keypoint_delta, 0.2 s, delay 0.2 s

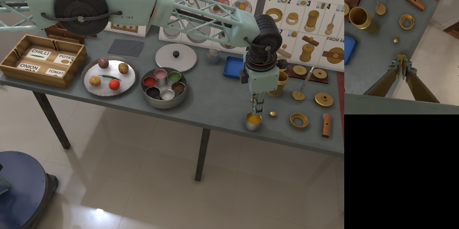R 315 856 671, 18 98 1, 7 0 -100, 4. Base. Camera 955, 1 80 60, 100 -1 0

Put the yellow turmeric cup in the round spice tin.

R500523500500500505500500496 B500500500
